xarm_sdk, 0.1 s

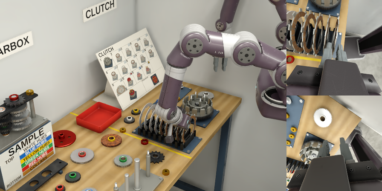R 352 -308 178, 0 -1 -100, -88 -47 1, 30. L 401 146 121, -14 -69 -71, -98 21 0, 16. Base. Camera 90 1446 1019, 30 -81 -50, -94 -35 0
right.set_servo_cartesian([351.9, -307.6, 177.8, 179.7, -0.2, -61.9])
right.set_gripper_position(271)
left.set_servo_cartesian([400.5, 145.5, 121.4, -179.8, -45.0, -102.0])
left.set_gripper_position(142)
base.move(0.0, 0.0, 0.0)

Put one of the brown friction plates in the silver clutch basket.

right.set_servo_cartesian([351.7, -307.3, 178.0, 179.7, -0.2, -61.9])
left.set_servo_cartesian([399.2, 140.2, 115.6, -179.6, -44.9, -102.1])
base.move(-0.1, -0.1, 0.0)
